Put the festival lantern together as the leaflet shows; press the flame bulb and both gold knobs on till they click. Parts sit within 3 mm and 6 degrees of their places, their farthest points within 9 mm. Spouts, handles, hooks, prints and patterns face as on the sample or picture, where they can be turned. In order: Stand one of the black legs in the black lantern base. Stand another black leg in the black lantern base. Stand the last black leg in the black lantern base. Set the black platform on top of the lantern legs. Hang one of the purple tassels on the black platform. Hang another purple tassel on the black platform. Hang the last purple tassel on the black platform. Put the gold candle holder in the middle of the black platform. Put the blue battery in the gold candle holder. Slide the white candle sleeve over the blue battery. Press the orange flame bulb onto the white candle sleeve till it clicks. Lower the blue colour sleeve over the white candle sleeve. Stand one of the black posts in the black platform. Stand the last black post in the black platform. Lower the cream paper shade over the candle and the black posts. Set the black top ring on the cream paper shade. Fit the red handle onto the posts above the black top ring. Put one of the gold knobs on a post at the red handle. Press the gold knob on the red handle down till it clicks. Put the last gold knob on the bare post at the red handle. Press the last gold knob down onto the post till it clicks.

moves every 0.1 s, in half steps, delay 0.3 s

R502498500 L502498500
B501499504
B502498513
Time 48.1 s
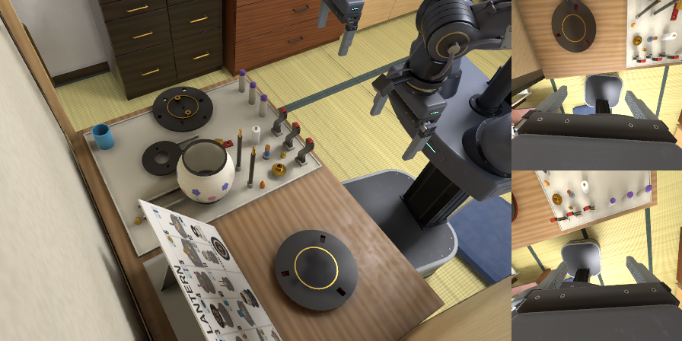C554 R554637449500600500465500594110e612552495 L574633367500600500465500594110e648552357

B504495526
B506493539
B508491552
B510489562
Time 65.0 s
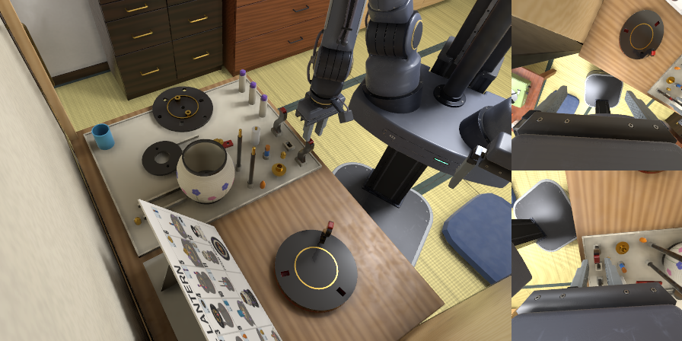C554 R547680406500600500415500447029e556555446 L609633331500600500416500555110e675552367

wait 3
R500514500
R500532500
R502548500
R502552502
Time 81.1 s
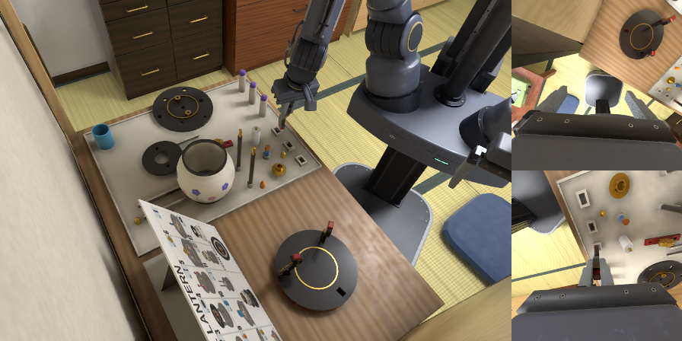C554 R532683428494598520405500470011e553556448 L609633331500600500416500555110e675552367

R527494445500538500500
R527494445500538500500
R527494445498538500500
R527494443498538500500
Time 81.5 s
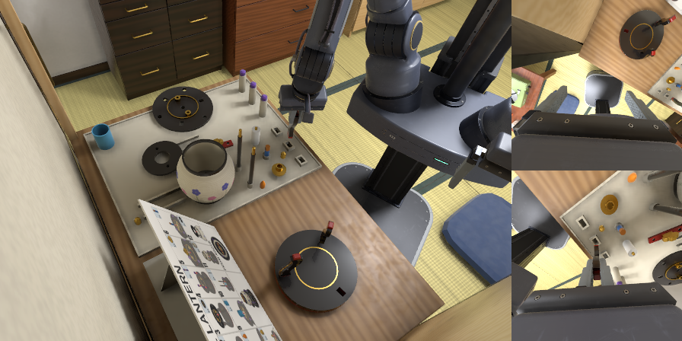C554 R538681417499598521400500498011e553557442 L609633331500600500416500555110e675552367

R525494445500538500500
R525494443500540500500
R525494445498538500500
R525494445498538500500
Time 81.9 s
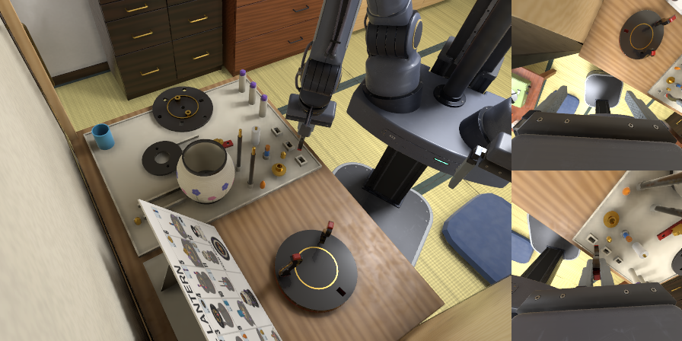C554 R543680405505598520403500526011e553558435 L609633331500600500416500555110e675552367

R525494443500538500500
R525496443500538498500
R525494441500538498500
R523494443498538500500
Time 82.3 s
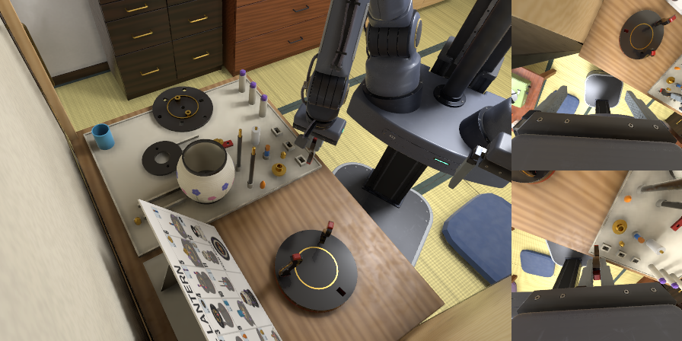C554 R547679394510598518413499549011e553559430 L609633331500600500416500555110e675552367

R523494442498538500500
R523496443500538500500
R523496442500538500500
R521494442498538500500
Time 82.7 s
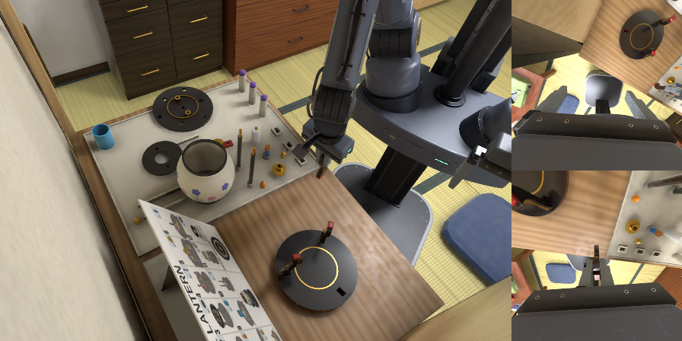C554 R552678382515598515430500571011e555561423 L609633331500600500416500555110e675552367

R521494442498538500500
R521496442500538500500
R518496440500538500500
R515498443500538500500
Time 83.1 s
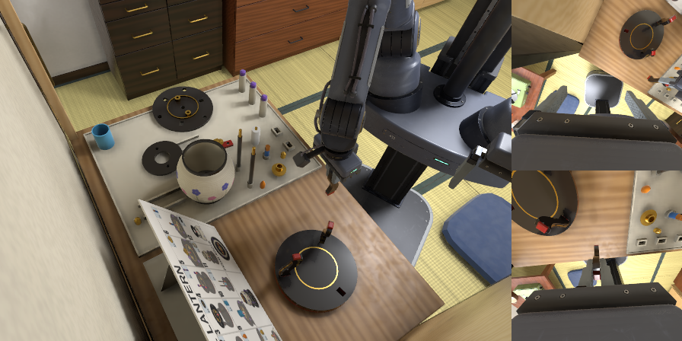C554 R557677369518598510452500588011e557563416 L609633331500600500416500555110e675552367

R513498441498538500500
R511500441498538500500
R511500441498538500500
R507502442500538500500
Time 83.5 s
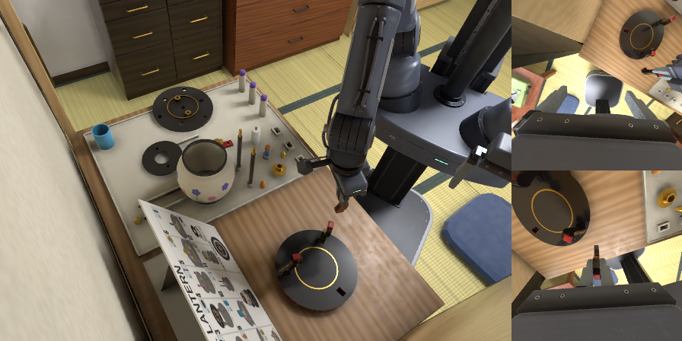C554 R561677355520598504482499598011e561566408 L609633331500600500416500555110e676552367

R504502439500538500500
R500504439500538500500
R498504439498538500500
R496506440498538500500
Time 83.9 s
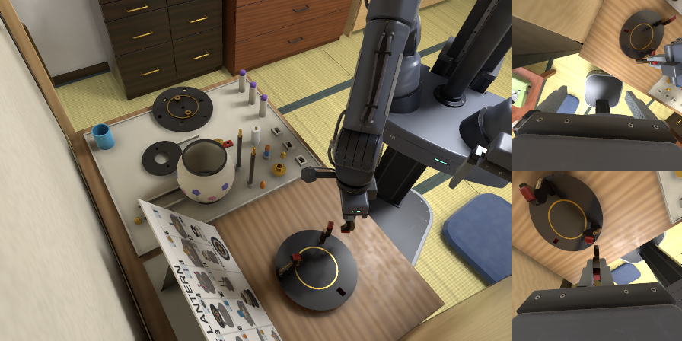C554 R562677344521598499507500600011e564568403 L609633331500600500416500555110e676552367

R494508442498538500500
R493510446498538500500
R493512448498538500500
R494518452500538500500
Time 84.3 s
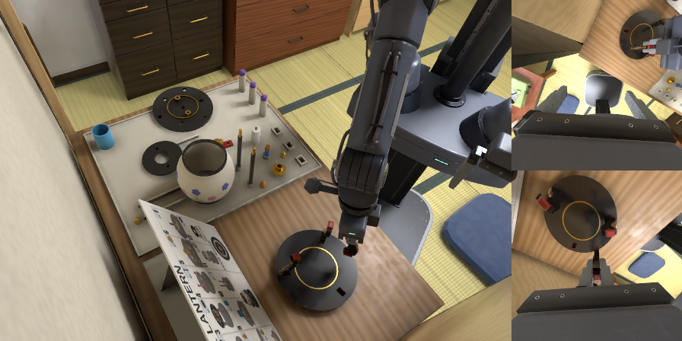C554 R562679329519598493537500593011e568575393 L609633331500600500416500555110e676552367

R495522460500536500500
R495522472500530500500
R499520484498524500500
R499514494498514502500
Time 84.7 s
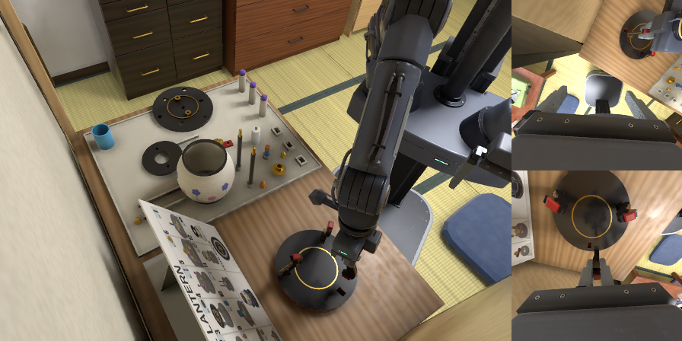C554 R561682318517598488561499579011e571581387 L609633331500600500416500555110e676552367

R500508500500508502500
hold
hold
hold
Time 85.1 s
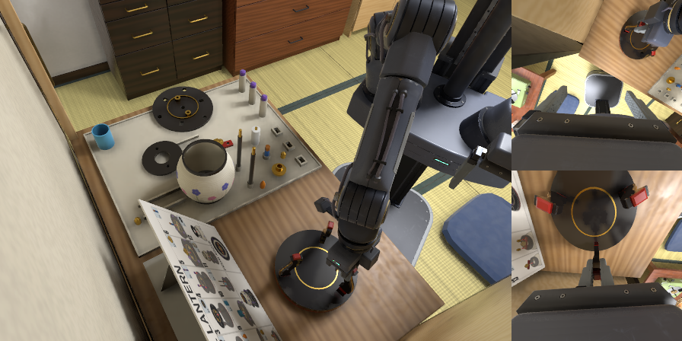C554 R560686315514598485572500569011e573584384 L609633331500600500416500555110e676552367

hold
hold
R501498504
hold
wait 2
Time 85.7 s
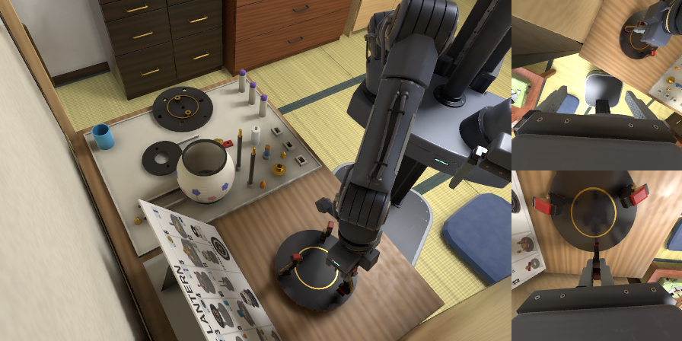C554 R560686315514598485573500568011e573584384 L609633330500600500416500555110e676552367

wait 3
R498508502498500498500
R498516502
R499520504
R500516502
R500516502
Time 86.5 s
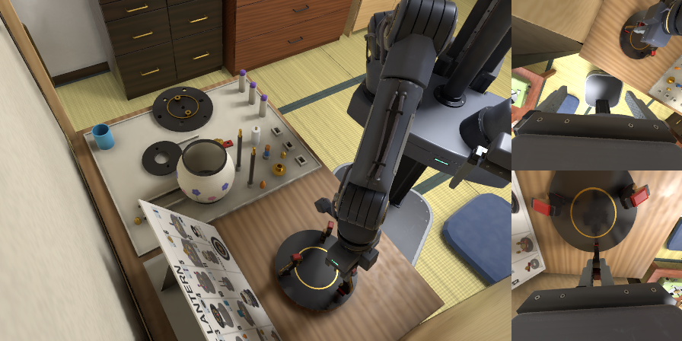C554 R560688315514598484573500568011e572584384 L609633331500600500416500555110e676552367

R500512502
R500512502
hold
hold
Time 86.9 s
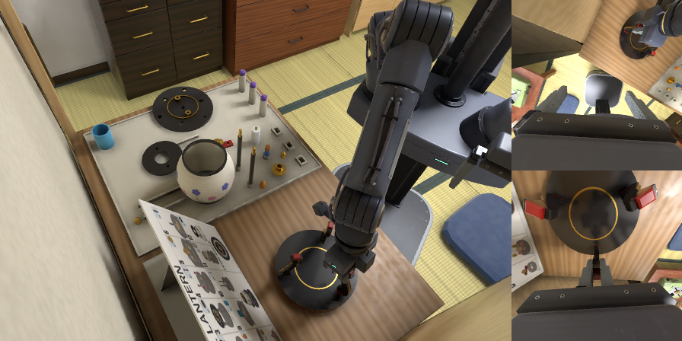C554 R560691315515598484573500568011e571586383 L610632331500600500416500555110e676552367

R502516502
R504526501
R506532501
R506534501
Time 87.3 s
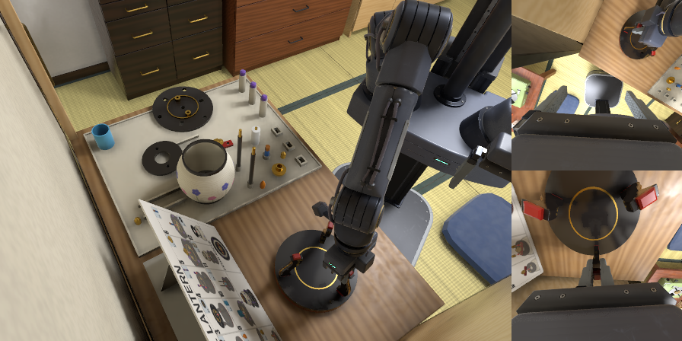C554 R560691315515598484573500568011e571586383 L609633331500600500416500555110e675552367

R506530501
hold
R505524503
R503516504
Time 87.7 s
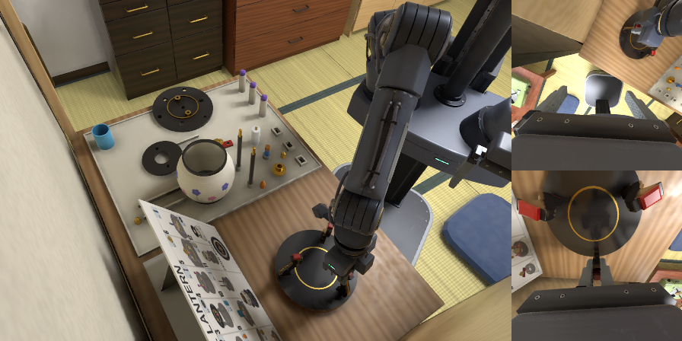C554 R560693315514598484573500568011e571587382 L609632331500600500416500555110e675552366

R503510504
R501506504
hold
hold
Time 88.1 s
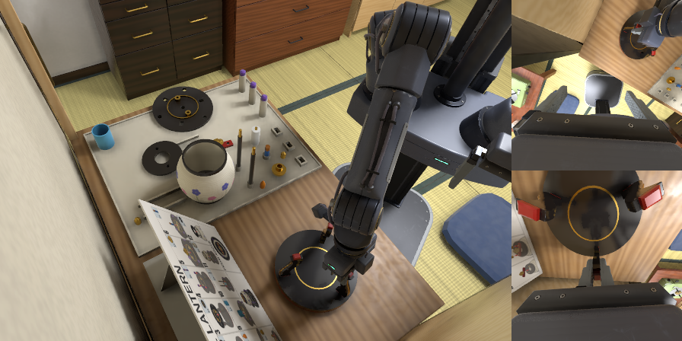C554 R560693315515598484573500568011e571587383 L609633330500600500416500555110e675552366

R501504504502500500510
R500504502502500500508
hold
R501504504500500502500
hold
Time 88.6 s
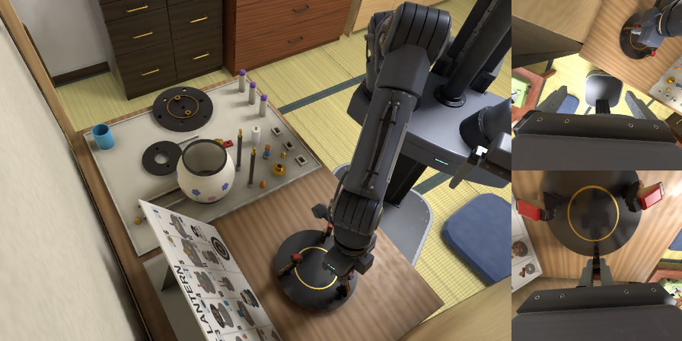C554 R560693315515598484573500568011e571587383 L609633330500600500416500555110e676552367

hold
R500498502
hold
hold
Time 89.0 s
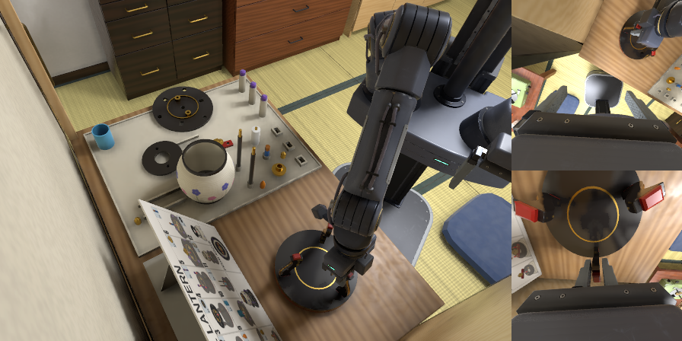C554 R560693315514598484573500568019e571587382 L609633330500600500416500555110e676552367

R500482502
R500462502
R499438504500498500500
R494426513500494500500
R476430540502484502500
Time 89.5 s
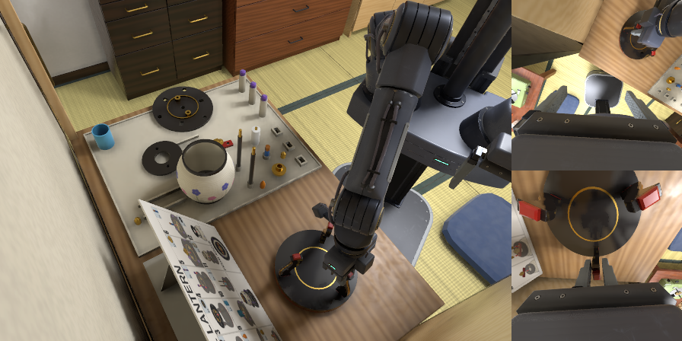C554 R560690315514598484573500568019e572585384 L609633330500600500416500555110e676552367

R455446570502476502540
R439468587504474501540
R436480592504474501540
R436486594503476504540
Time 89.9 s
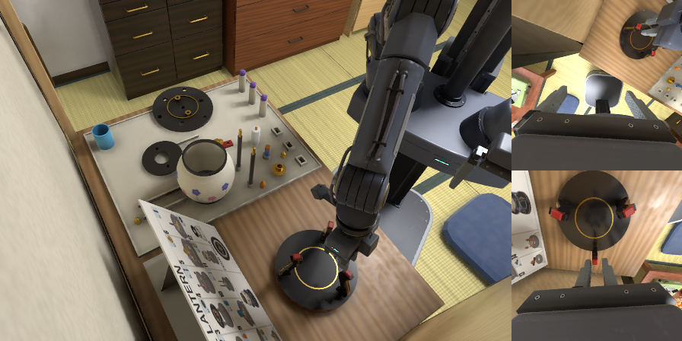C554 R557677320515598486567500574019e571578389 L610633330500600500416500555110e676552367

R437488596503476504540
R435488596503476504540
R434490594505476503540
R436490592503478504527
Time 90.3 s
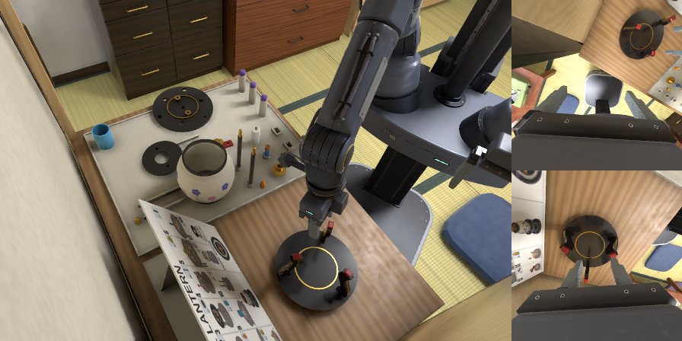C554 R543673339515598491553500585059e563570401 L609633330500600500416500555110e676552367

R434490594503478504500
R434490594503476504500
R434492594503476504500
R434494594503476504500
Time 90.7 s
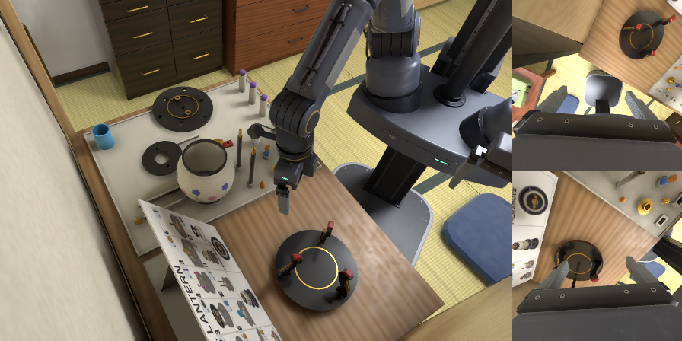C554 R527671361514599495536500593108e555565415 L609633331500600500416500555110e676552367

R434496592503476504500
R434500592503476504500
R434504592503478504500
R432506590501478504500
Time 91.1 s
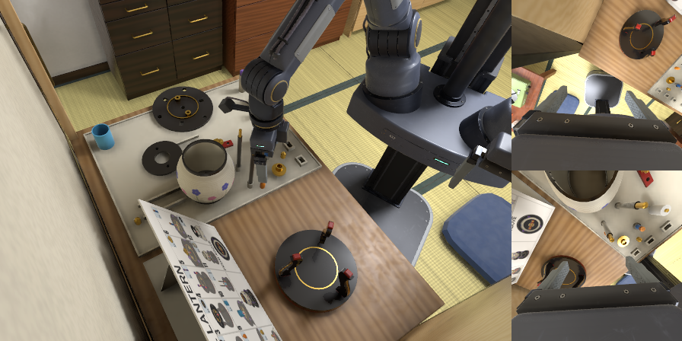C554 R513670381512599499518499598108e550563425 L609633331500600500416500555110e676552367

R433508588501476504500
R432510588501476504500
R433514588501476504500
R432518590501476504500
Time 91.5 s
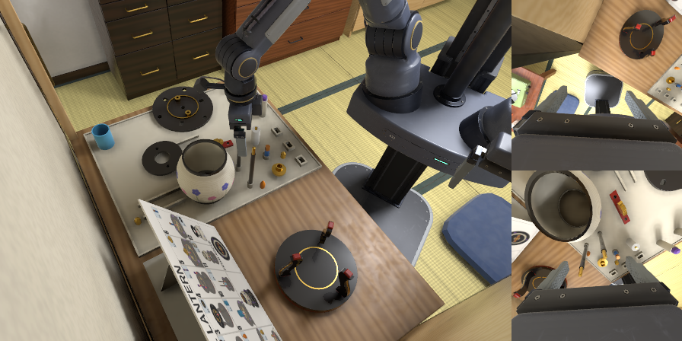C554 R499672400510600502501498600108e544564433 L609633331500600500416500555110e676552367

R433520586501478504500
R435524584501478506500
R435530586501476506500
R435534584501476504500
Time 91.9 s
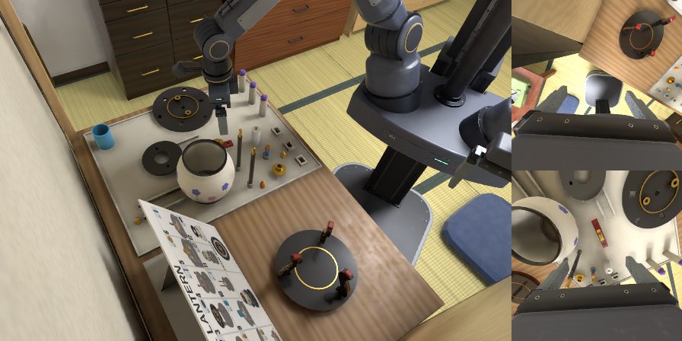C554 R484675418507600503485498599108e538568438 L609633331500600500416500555110e676552367

R435538584501476504500
R438544579499476504500
R438550579499476506500
R441556573499476504500
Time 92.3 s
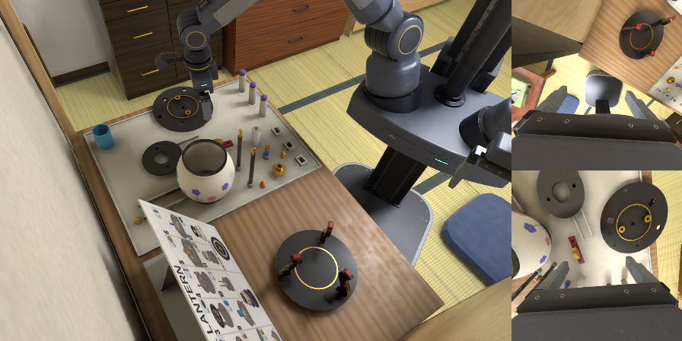C554 R471682433504600504470497595108e531574442 L609633331500600500416500555110e676552367

R448558565499476504500
R462554551499480504500
R475548533501484504500
R488532516501490504500
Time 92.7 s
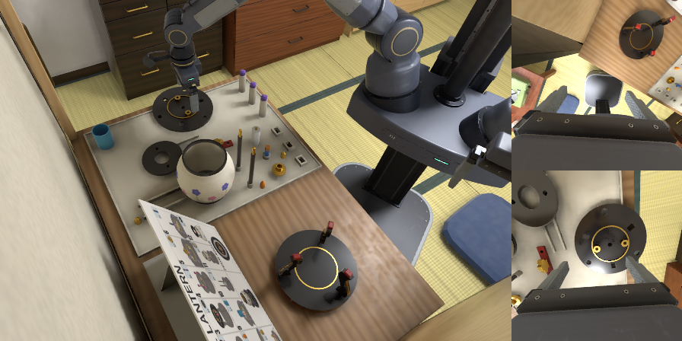C554 R457695451500600504452497588108e520589450 L609633331500600500416500555110e676552367

R497518505500494502500
hold
R502500500
hold
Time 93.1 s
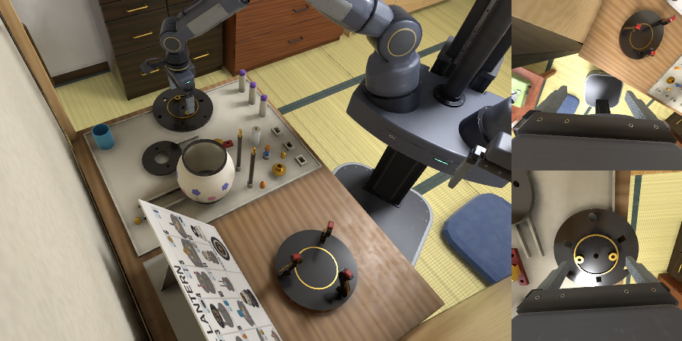C554 R453702455498600504445496583108e516596453 L609633331500600500416500555110e676552367

hold
hold
hold
R502496500
R504496497
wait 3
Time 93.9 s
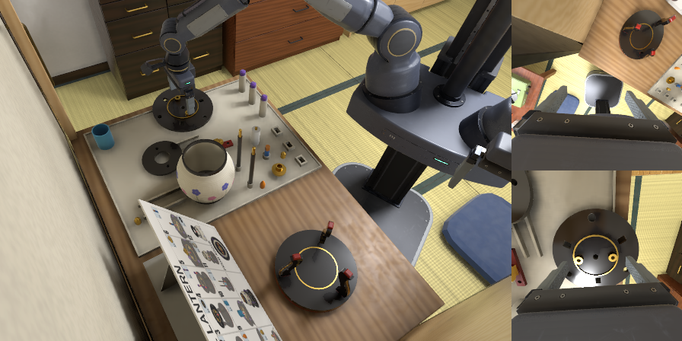C554 R453703455498600504444496583108e516596453 L609633331500600500416500555110e675552367

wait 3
R502512502
R502524502
R502526500498500500500
R502518500
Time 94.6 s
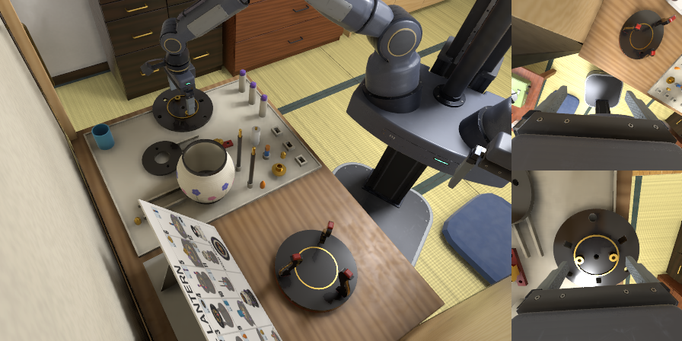C554 R453704455498600504444496583108e516596453 L609633331500600500416500555110e675552367

R502510502
hold
hold
R502498500500500502460
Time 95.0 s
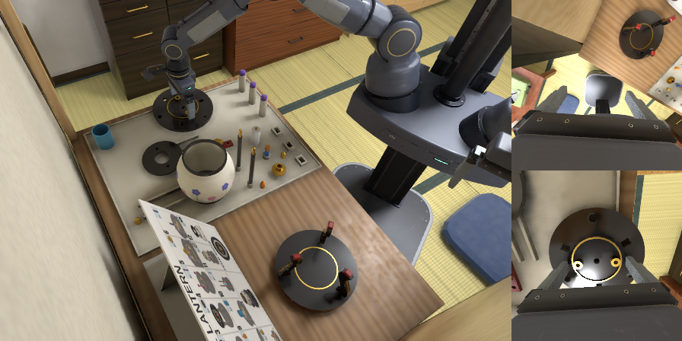C554 R453708455498600503444497583108e515599453 L609633331500600500416500555110e676552367

R502498500500500502460
R502498500500500500460
R502496502500500500460
R502498502500500500490
R502498502500500500490
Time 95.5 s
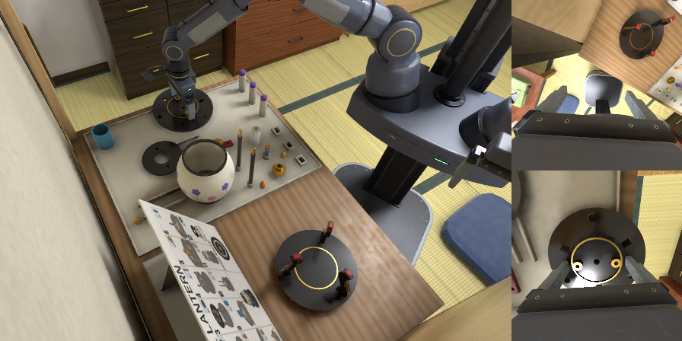C554 R453708455498600503444496583100e515599453 L609633331500600500416500555110e676552367

R502498500500500500490
hold
hold
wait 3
R502484502
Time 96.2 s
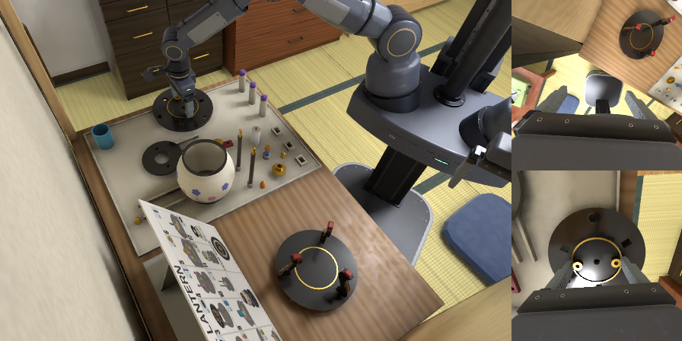C554 R453708455498600503444496583089e515599453 L609633331500600500416500555110e675552367

R502470502
R502456500500494500500
R504450497500486500500
R509434490500476500500
R513420482500468500500
R519412470500462500500
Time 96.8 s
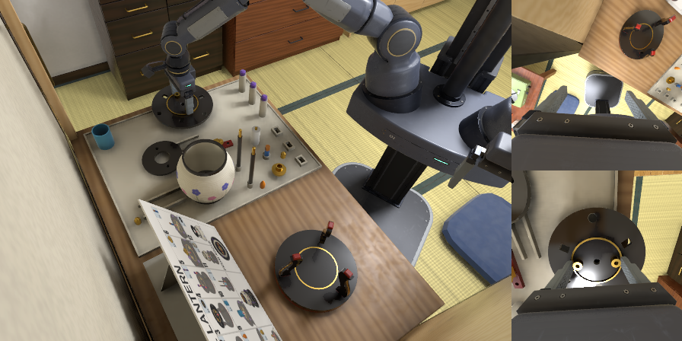C554 R453702455498600503442496581089e517594453 L609633331500600500416500555110e676552367

R524414464500460500500
R529418457500460500500
R534424450498460498500
R540434445500460498500
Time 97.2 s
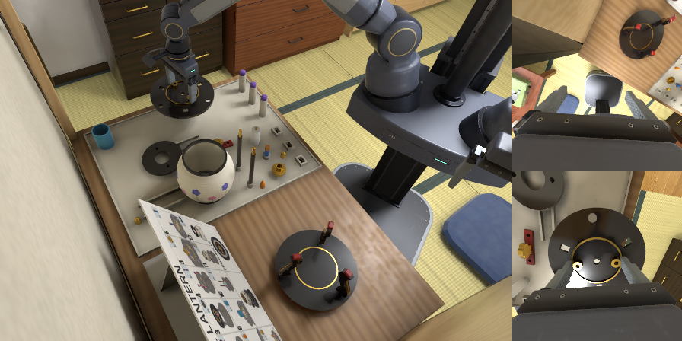C554 R455689451497600503427496568089e522585454 L609633331500600500416500555110e676552367

R545444440500460500500
R550454435500462500500
R552460435500462500500
R556466432500460498500
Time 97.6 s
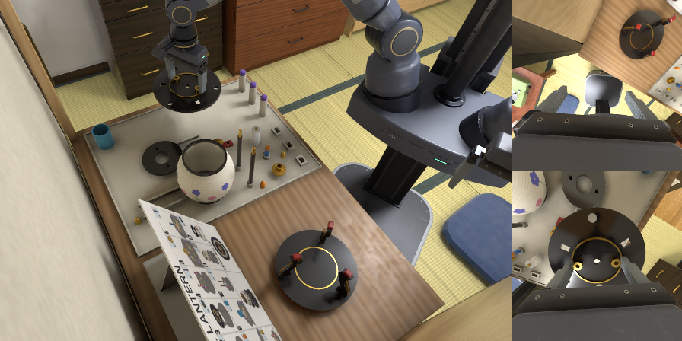C554 R462673441497600501410497544089e530574453 L609633331500600500416500555110e675552367

R557470430500460498500
R559476429500460498500
R561478427500460500500
R563482427498462500500
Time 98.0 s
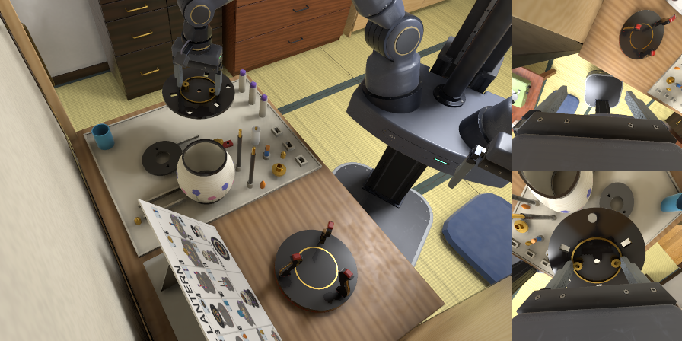C554 R474664426497600501401497512089e539566452 L609633331500600500416500555110e675552367

R565482424498460500500
R563486427500460498500
R563488425500460498500
R565490424500460500500
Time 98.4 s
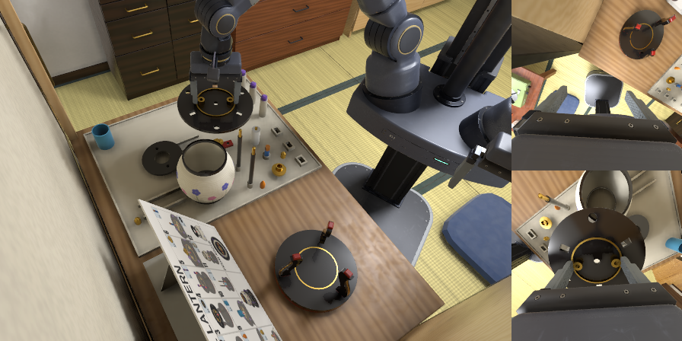C554 R487661410497600499401497483089e544562450 L609633331500600500416500555110e675552367

R565490424500462500500
R561494427500462500500
R562496423500460498500
R562498423500460500500
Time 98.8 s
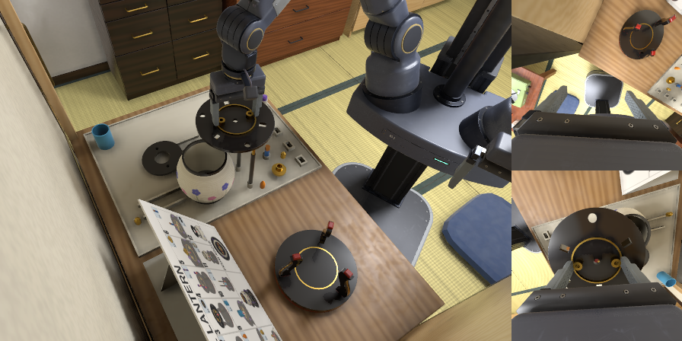C554 R500659394498600499411498455089e545561446 L609633331500600500416500555110e675552367

R560500423500460500500
R560504423500460500500
R560508423500460500500
R560510423500462500500e488524449
